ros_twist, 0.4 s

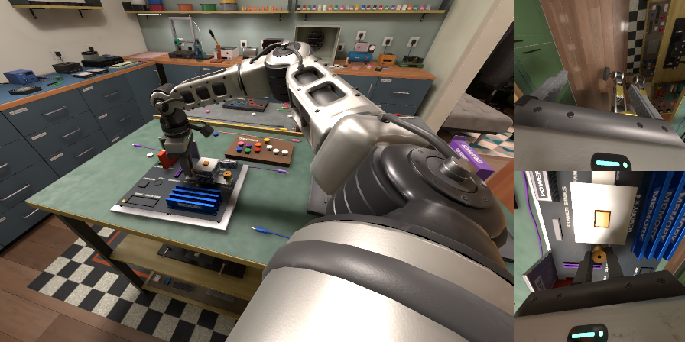R 521 -318 71, 0 0 -100, -65 76 0, 24. L 380 384 317, 0 0 -100, 0 -100 0, 110. Base. Head -55 40. Camera 89 -69 437, 44 -63 -64, -82 -57 0

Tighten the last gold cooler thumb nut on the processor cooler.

right_twist: {linear: {x: 0.000, y: 0.001, z: 0.000}, angular: {x: 0.00, y: 0.00, z: 0.54}}
right_gripper: {position: 0.039}
left_twist: {linear: {x: 0.000, y: 0.000, z: 0.000}, angular: {x: 0.00, y: 0.00, z: 0.00}}
left_gripper: {position: 0.110}
cmd_vel: {linear: {x: 0.000, y: 0.000}, angular: {z: 0.000}}
head: {pan: 0.00, tilt: 0.00}
